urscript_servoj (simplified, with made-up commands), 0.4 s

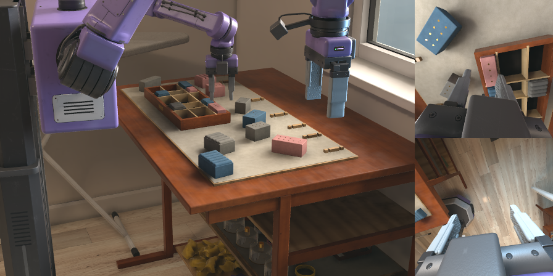R joints 151 0 -42 83 46 -90 -17, 476 -489 317, 0 0 -100, 0 -100 0, 94. L joints 98 64 73 111 -61 -96 -26, 472 277 86, 0 0 -100, -98 20 0, 47. Torso joints 684. Base. Camera 46 -1490 679, 20 91 -37, 98 -21 -1
right: servoj([2.6362, 0.0045, -0.7364, 1.4440, 0.7999, -1.5729, -0.2958])
right: rq_move(0)
left: servoj([1.7148, 1.1176, 1.2762, 1.9298, -1.0621, -1.6706, -0.4600])
left: rq_move(126)
set_torso([0.684])
set_base([0.000, 0.000, 0.0000])

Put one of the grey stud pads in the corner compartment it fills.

right: servoj([2.6335, 0.0069, -0.7360, 1.4427, 0.7999, -1.5717, -0.2968])
left: servoj([1.6303, 0.7581, 1.3695, 1.7227, -1.0349, -1.6820, -0.8964])
left: rq_move(103)
set_torso([0.685])
set_base([0.000, 0.000, -0.0001])
